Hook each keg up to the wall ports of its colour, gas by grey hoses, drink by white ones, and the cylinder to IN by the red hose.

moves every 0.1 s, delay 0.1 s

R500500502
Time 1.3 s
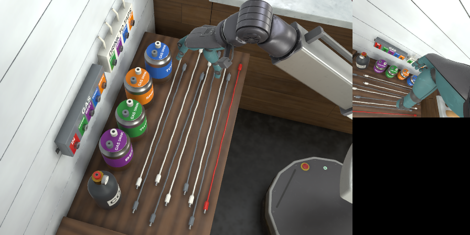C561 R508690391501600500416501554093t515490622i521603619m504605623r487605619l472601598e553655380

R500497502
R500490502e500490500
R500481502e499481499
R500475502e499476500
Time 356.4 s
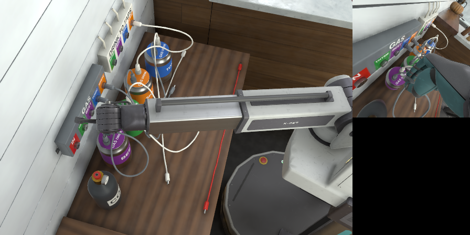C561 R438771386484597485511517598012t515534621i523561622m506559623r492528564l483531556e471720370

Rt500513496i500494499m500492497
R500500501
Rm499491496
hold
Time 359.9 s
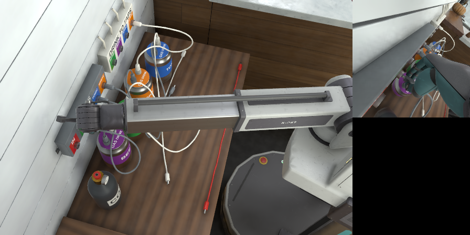C561 R424775391483597485513517598012t514533621i524561623m506560623r492528564l483531556e457724373

Rt504517494
Rt504520493i498490497m500487494
R499500501i499491497
hold
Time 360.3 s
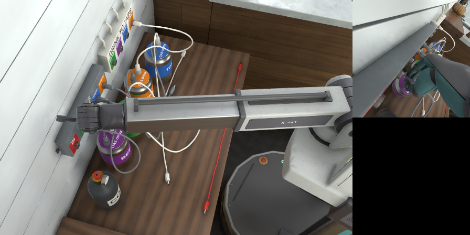C561 R424775391482597485512517598012t513533622i523560622m507560623r492528564l483531556e458724373

Rt505520492
hold
hold
R499499500500504500500
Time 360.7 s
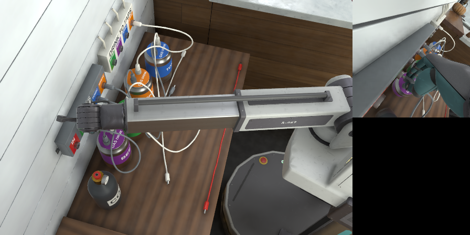C561 R424775391482597485513517598012t514533622i523560622m507559623r492528564l483531556e458724373

R498499500500507501500
R496499501500505501500
R494499502
R492499502
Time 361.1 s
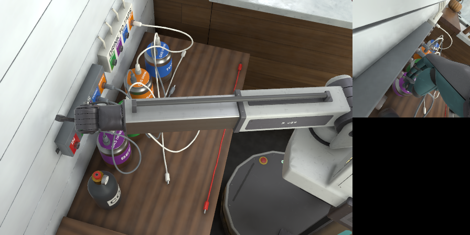C561 R423775391481597487519517597012t514533622i523560622m507559623r492528564l483531556e456724373

R492500502
hold
hold
hold
